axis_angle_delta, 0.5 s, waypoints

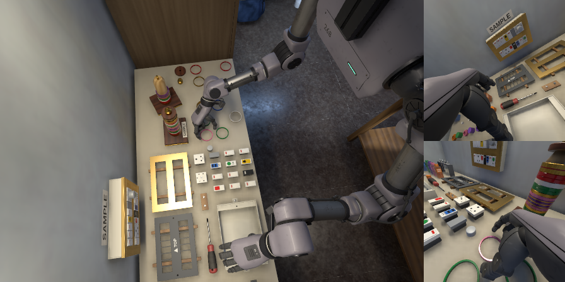R 398 -126 27, -15 45 -88, 97 23 -5, 47, tips 15 4 123, 24 88 124, 5 44 74, -11 40 66, -27 38 59. L 433 359 258, 0 0 -100, -100 0 0, 96, tips 15 12 123, 26 -105 124, 5 -106 125, -16 -106 122, -40 -102 103. Base. Camera 505 304 1062, -11 -34 -93, -95 30 0

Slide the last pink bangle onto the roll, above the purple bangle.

right position: 0.2 0.0 -1.2; rotation: -0.09 -0.46 -0.89 0.1; gripper: 4.1; thumb: 0.0 0.4 -0.6; index: 0.0 -0.4 -0.6; middle: 0.0 0.0 0.0; ring: 0.0 0.0 0.0; little: 0.0 0.0 0.0
left position: 0.0 0.0 0.0
